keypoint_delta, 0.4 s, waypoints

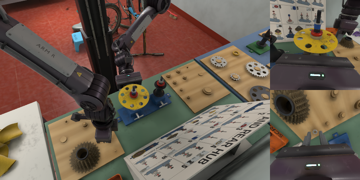R -103 604 235, 0 100 0, -2 0 100, 29. L -3 554 369, 24 21 -95, -97 0 -25, 24. Base. Camera 653, 0 80 61, 100 0 0

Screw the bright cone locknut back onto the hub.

R498515501 L500500500523499506477499495 B500500500
